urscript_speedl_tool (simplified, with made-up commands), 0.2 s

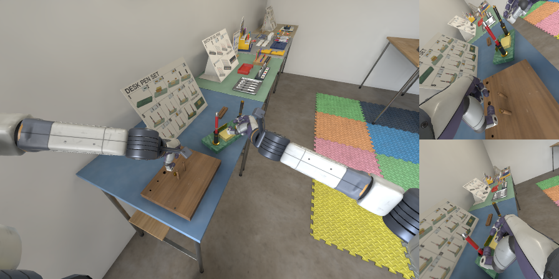R 82 423 524, -77 44 46, 51 0 86, 16, tips 17 25 106, 17 69 108, 6 43 74, -10 40 66, -21 39 59. L -126 485 388, -1 100 1, -20 1 -98, 12, tips 17 -28 107, 17 -66 108, 6 -43 74, -10 -40 66, -21 -39 59. Head 12 44. Camera 1352, 0 69 72, 100 0 0

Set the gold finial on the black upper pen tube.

right: speedl(in_tool([0.000, 0.000, 0.000, 0.00, 0.00, 0.00]), a=5)
right: rq_move(212)
right: set_thumb([0.000, 0.000, 0.000])
right: set_index([0.000, 0.000, 0.000])
right: set_middle([0.000, 0.000, 0.000])
right: set_ring([0.000, 0.000, 0.000])
right: set_little([0.000, 0.000, 0.000])
left: speedl(in_tool([-0.019, 0.033, 0.080, -0.02, 0.00, 0.49]), a=5)
left: rq_move(224)
left: set_thumb([0.000, 0.000, 0.000])
left: set_index([0.000, 0.000, 0.000])
left: set_middle([0.000, 0.000, 0.000])
left: set_ring([0.000, 0.000, 0.000])
left: set_little([0.000, 0.000, 0.000])
set_head([0.00, 0.00])
